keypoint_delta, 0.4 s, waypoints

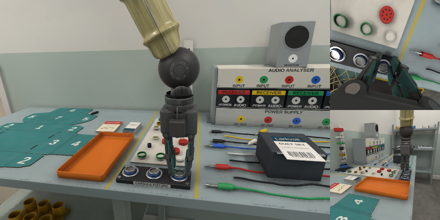R 29 277 414, 1 100 -1, 98 -1 -18, 26. Base. Camera 316, -1 31 95, 100 3 0

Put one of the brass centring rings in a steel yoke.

R500496500496500502504500500 B500500500
